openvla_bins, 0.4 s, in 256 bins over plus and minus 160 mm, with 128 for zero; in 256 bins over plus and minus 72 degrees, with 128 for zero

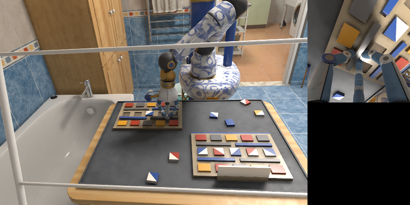R 61 57 967, 3 84 54, 10 -54 84, 16, tips 0 -18 147, 13 8 146, -13 8 146. Base. Camera 593, -8 -85 -52

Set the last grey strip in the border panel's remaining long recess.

128 128 128 128 128 128 33 128 124 130 130 131 129 126 131 129 128 128 128
